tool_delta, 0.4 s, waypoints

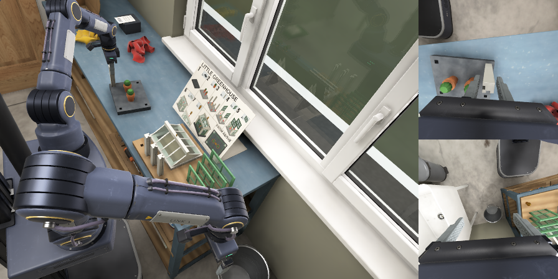R 122 739 261, 0 100 0, -42 0 91, 110. L -352 953 1211, 0 100 0, -39 0 92, 36. Base. Camera 1845, 12 76 64, 99 -16 0

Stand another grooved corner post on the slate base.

R500500500500500500500 L499489433500500479500 B500500500
